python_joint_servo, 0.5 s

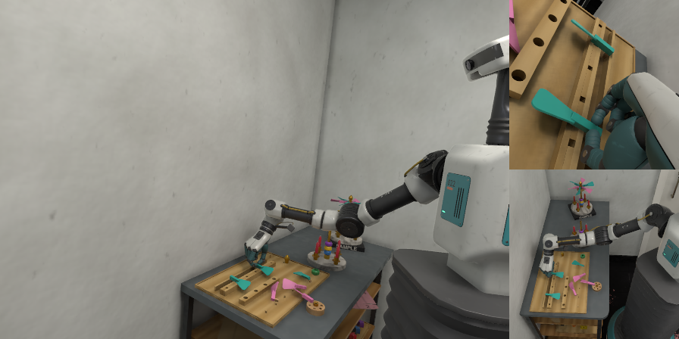R joints 34 33 53 62 -79 -72, 513 -437 28, 0 1 -100, 64 77 0, 0, tips 17 35 106, 19 56 108, 6 43 69, -10 40 61, -21 39 55. Torso joints 457. Base. Camera 471 679 545, 7 -99 -12, -99 -9 9
arm.servo_j([0.594, 0.582, 0.931, 1.084, -1.387, -1.255])
arm.gripper.move(0.000)
arm.move_thumb(0.017, 0.035, 0.106)
arm.move_index(0.019, 0.056, 0.108)
arm.move_middle(0.006, 0.043, 0.069)
arm.move_ring(-0.010, 0.040, 0.061)
arm.move_little(-0.021, 0.039, 0.055)
torso.move(0.457)
base.move(0.000, 0.000, 0.000)

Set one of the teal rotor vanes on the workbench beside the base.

arm.servo_j([0.580, 0.593, 0.976, 1.092, -1.402, -1.225])
arm.move_thumb(0.018, 0.038, 0.105)
arm.move_index(0.019, 0.052, 0.106)
arm.move_middle(0.006, 0.043, 0.066)
arm.move_ring(-0.010, 0.041, 0.058)
arm.move_little(-0.021, 0.041, 0.052)
